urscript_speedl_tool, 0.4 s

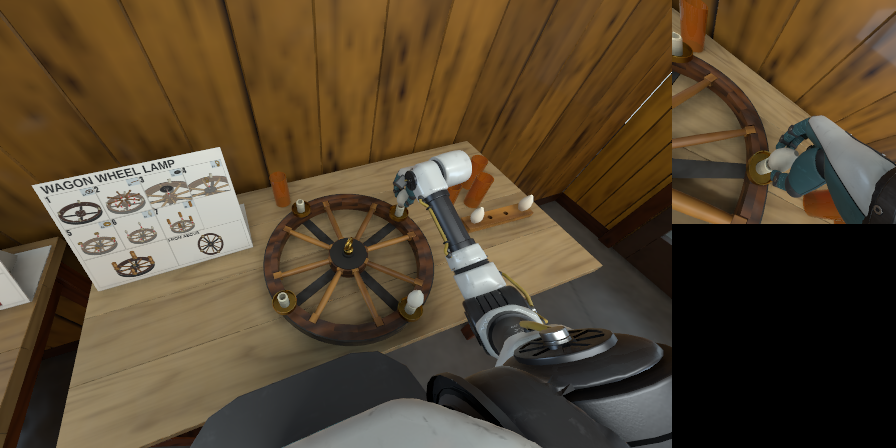R 199 587 564, -1 100 2, -31 -2 95, 27, tips 14 24 124, 24 66 125, 6 66 125, -10 40 62, -21 39 56. Base. Camera 1503, 0 78 62, 100 0 0

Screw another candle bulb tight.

speedl(in_tool([-0.002, -0.002, 0.001, -0.01, 0.01, 1.97]), a=5)
rq_move(222)
set_thumb([0.000, 0.000, 0.000])
set_index([0.000, 0.000, 0.000])
set_middle([0.000, 0.000, 0.000])
set_ring([0.000, 0.000, -0.007])
set_little([-0.001, 0.001, -0.006])
set_base([0.000, 0.000, 0.000])
